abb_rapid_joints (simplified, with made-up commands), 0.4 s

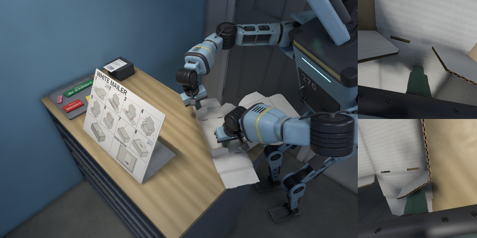R joints 116 24 -103 66 109 -90 -50, 559 -170 42, -31 5 -95, 95 2 -31, 0. L joints 128 18 -122 93 -73 48 155, 513 36 17, 1 -25 -97, 100 -1 1, 0. Torso joints 401. Base. Camera 863 635 836, -17 -69 -71, -97 26 -2
T_ROB_R: MoveAbsJ [116.4,23.7,-102.8,66.3,108.7,-89.6,-50.0], v10, fine, tool0;
T_ROB_R: g_MoveTo 0.0;
T_ROB_L: MoveAbsJ [128.2,18.1,-121.9,92.5,-73.1,48.4,154.6], v10, fine, tool0;
T_ROB_L: g_MoveTo 0.0;
Set_torso [401.3];
Set_base [0.0,0.0,0.0];

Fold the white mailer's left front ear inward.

T_ROB_R: MoveAbsJ [118.7,24.8,-103.0,80.2,102.3,-77.7,-37.3], v150, fine, tool0;
T_ROB_L: MoveAbsJ [127.6,17.8,-122.1,92.1,-73.2,48.1,154.3], v10, fine, tool0;
Set_base [0.0,0.2,0.0];
